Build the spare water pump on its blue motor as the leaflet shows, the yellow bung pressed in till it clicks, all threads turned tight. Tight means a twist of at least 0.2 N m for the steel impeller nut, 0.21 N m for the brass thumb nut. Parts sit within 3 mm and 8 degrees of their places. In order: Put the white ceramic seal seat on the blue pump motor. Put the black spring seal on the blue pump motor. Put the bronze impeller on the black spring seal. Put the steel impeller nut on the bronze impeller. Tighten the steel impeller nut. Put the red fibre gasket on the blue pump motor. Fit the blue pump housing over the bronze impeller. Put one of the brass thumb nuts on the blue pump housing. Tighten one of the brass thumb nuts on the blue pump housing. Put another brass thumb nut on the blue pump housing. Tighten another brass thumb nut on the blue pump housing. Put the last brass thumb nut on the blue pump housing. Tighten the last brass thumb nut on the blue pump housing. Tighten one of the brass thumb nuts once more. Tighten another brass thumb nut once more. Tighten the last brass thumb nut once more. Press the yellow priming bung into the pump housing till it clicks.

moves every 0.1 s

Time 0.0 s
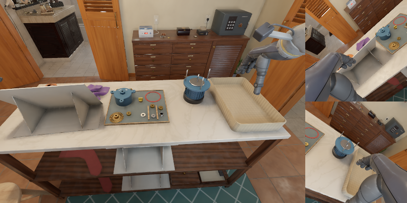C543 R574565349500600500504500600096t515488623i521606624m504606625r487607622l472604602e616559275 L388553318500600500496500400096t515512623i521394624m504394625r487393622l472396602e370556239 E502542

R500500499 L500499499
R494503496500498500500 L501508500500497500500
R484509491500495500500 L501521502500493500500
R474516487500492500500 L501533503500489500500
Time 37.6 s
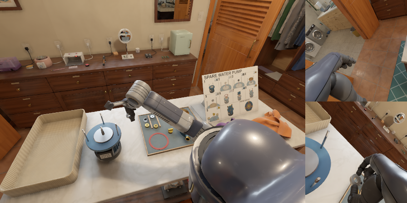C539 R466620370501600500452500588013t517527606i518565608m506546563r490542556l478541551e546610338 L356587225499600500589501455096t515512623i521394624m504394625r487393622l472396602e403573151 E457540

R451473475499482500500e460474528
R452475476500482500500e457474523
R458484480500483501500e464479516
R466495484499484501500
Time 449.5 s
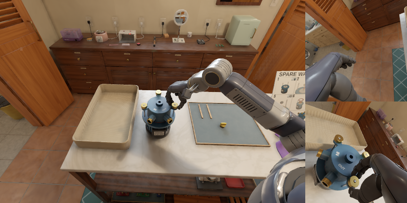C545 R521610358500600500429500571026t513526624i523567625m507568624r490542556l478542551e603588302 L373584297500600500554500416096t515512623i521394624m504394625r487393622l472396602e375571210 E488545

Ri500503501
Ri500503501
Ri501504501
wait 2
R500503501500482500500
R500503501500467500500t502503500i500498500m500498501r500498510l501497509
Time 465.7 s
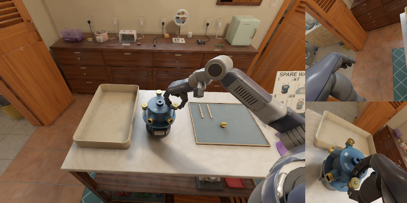C545 R520610357500600500411500545031t515524624i524569625m507570625r490540566l479539560e603587304 L373584297500600500554500416096t515512623i521394624m504394625r487393622l472396602e375571210 E488545

Ri500501500
Rt500503500i499497500m500496500
Rt500504500i499496500
Ri500496500m500495500
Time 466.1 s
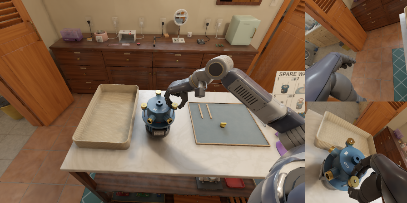C545 R520610357499600500410499544026t515526624i524566625m506567625r490540566l479539560e602587303 L373584297500600500554500416096t515512623i521394624m504394625r487393622l472396602e375571210 E488545

Rt500503500i500496500m500495500
Rt500498500i500496500m500495500
Ri500496500m499500500
Rt501501500i500501500m500499500
Rt502514497i499495498m500494497r500500499l500500499
Rt502524493i498490496m500489495r500500497l501500497
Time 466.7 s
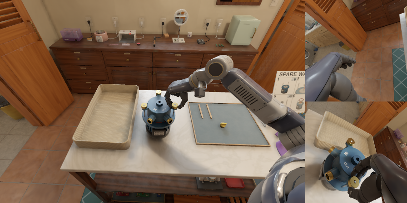C545 R520610357499600500410499544022t515527624i524563625m506563625r490540566l479539559e602587303 L373584297500600500554500416096t515512623i521394624m504394625r487393622l472396602e375571210 E488545

Rt502520494i499491497m499490496
Rt502522493i499490497m499489495r500500497l501501497
Rr500500497
R501501502500503500500t501522493i498489497m500488495l500500498
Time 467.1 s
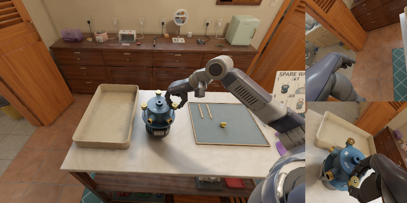C545 R520610357499600500410499544019t516529624i524562625m506563625r490540561l479540556e602587303 L373584297500600500554500416096t515512623i521394624m504394625r487393622l472396602e375571210 E488545

R501502502500518499500r500500497l500500498e505489500
R501502502500533499500
R502502502500540500500t503522493i498491497r500501497l500501498
R502502503500539501500t507525491i498490496m499485493l500501498
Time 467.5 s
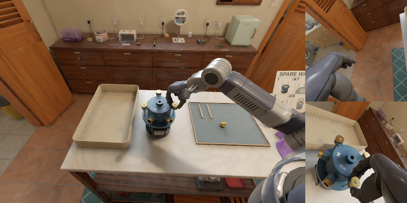C545 R520610357500600500435500576018t509529623i524560625m507565625r490540558l479540553e604585303 L373584297500600500554500416096t515512623i521394624m504394625r487393622l472396602e375571210 E488545

R503501504500525501500t511528490i498490496m498482492l500501498
Rt514531488i498490496m498479491r499501499
Rt515531488l500501499
Rt516531488i497490496m498480491r500501499
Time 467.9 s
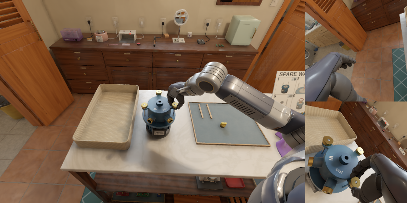C545 R520609357499600500453499588017t507530623i524558624m508565625r490542557l478542551e604584304 L373584297500600500554500416096t515512623i521394624m504394625r487393622l472396602e375571210 E488545

R503501503500504499500r500501499e498490507
R503502503499517499500t516531487r500501499e493486514
R504502504499528500500
R504501504500521500500t518531487i497488495
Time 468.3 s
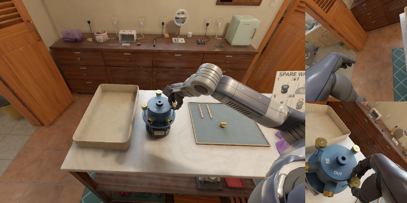C545 R520610357499600500473500596016t508531623i524559624m506564626r490543556l478542551e602582307 L373584297500600500554501416096t515512623i521394624m504394625r487393622l472396602e375571210 E488545

hold
hold
Rt519531486
R504502503499504499500
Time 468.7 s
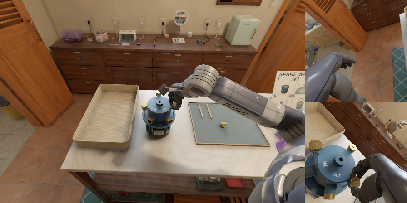C545 R520610357499600501478499598017t509530623i525559624m506564626r490543556l478542551e601582308 L373584297500600500554500416096t515512623i521394624m504394625r487393622l472396602e375571210 E488545

R504502503499515499500
R503502503499525500500
R503501503500520500500e484488519
Rt518531486i496487495m499479490
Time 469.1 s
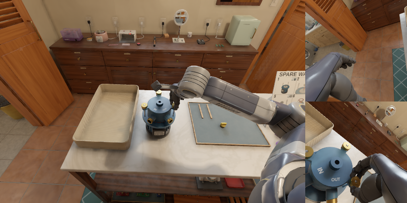C545 R520610357499600501502499600017t510530623i525559624m506565626r490543556l478542551e597580313 L373584297500600500554500416096t515512623i521394624m504394625r487393622l472396602e375571210 E488545

R504502503
R505502503499502499500t514532486i496486495m500477489
R503502499500500500500t492517493i498489496m502482492
R501501496t491510496m504487494
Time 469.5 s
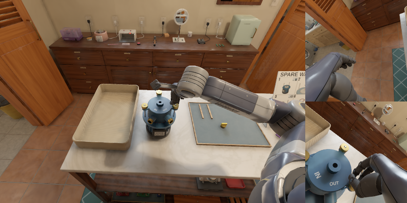C545 R520610358499600502503498600000t528551616i522556624m501556623r490543556l478542551e597580311 L373584296500600500554500416096t515512623i521394624m504394625r487393622l472396602e375571208 E488545

Rt491510496i499487495m504488495
Rt491511495i498486495m501485494
Rt491512495m500484493
R500503495498499500500t493510495m501485493
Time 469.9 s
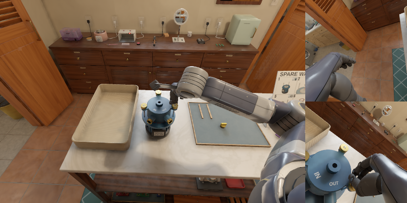C545 R520609358499600503503497600000t528552618i523556625m505557625r490543556l478542551e596580312 L373584296500600500554500416096t515512623i521394624m504394625r487393622l472396602e375571208 E488545

Rt493498500i499496498m501494496r500499502l500499501
R500503495t491479505i500510501m500507499r500498506l501498505
Rt489469506i501518502m500515500
Rt488465507i500516502m500515501l500499503
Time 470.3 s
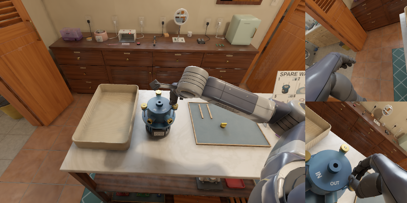C545 R519609357498600502503498600004t527546618i523565626m506564625r490541561l479540555e596580312 L373584296500600500554500416096t515512623i521394624m504394625r487393622l472396602e375571208 E488545

Rt486465506r500500502l500500502
Rt490483501i500502500m500502500r500500502
Rt497500500r500500502l500500502
R501502504t501507500r500500502
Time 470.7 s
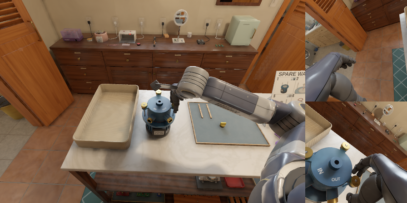C545 R520609358498600501503499600044t513514624i523573626m506573625r490541563l478540557e596580313 L373583297500600500554501416096t515512623i521394624m504394625r487393622l472396602e375571211 E488545

R502496504499501499500i500500499r500500502l500500502
R504488503499502499500t501504501i500499499r500500502
R503480501499501499500
R501476500l501499500e491478512
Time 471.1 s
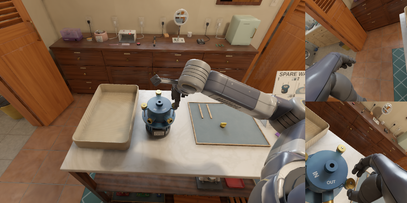C545 R521604357500600500504500600037t515521625i523572625m506573625r490540566l478540559e595577314 L373584297500600500554500416096t515512623i521394624m504394625r487393622l472396602e375571210 E488545

R500478501l501499500e491478511
R500485502e492483509
R501494502
hold
